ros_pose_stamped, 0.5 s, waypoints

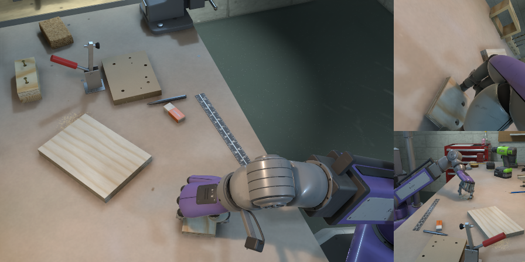R 450 325 18, 10 -28 -95, 94 35 0, 33, tips 15 10 122, 15 83 123, 7 33 80, -8 30 72, -17 31 63. Camera 248 736 761, 30 -61 -74, -89 -45 0
pose: {position: {x: 0.4497, y: 0.3251, z: 0.0176}, orientation: {x: 0.563, y: 0.812, z: -0.086, w: 0.124}}
gripper: {position: 0.0328}
thumb: {thumb_x: 0.0149, thumb_y: 0.0102, thumb_z: 0.1220}
index: {index_x: 0.0147, index_y: 0.0831, index_z: 0.1228}
middle: {middle_x: 0.0066, middle_y: 0.0329, middle_z: 0.0800}
ring: {ring_x: -0.0083, ring_y: 0.0297, ring_z: 0.0724}
little: {little_x: -0.0166, little_y: 0.0306, little_z: 0.0634}

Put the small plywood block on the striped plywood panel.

pose: {position: {x: 0.4495, y: 0.3255, z: 0.0528}, orientation: {x: 0.563, y: 0.812, z: -0.086, w: 0.124}}
gripper: {position: 0.0176}
thumb: {thumb_x: 0.0164, thumb_y: 0.0316, thumb_z: 0.1188}
index: {index_x: 0.0163, index_y: 0.0622, index_z: 0.1216}
middle: {middle_x: 0.0066, middle_y: 0.0311, middle_z: 0.0724}
ring: {ring_x: -0.0081, ring_y: 0.0278, ring_z: 0.0651}
little: {little_x: -0.0163, little_y: 0.0308, little_z: 0.0587}
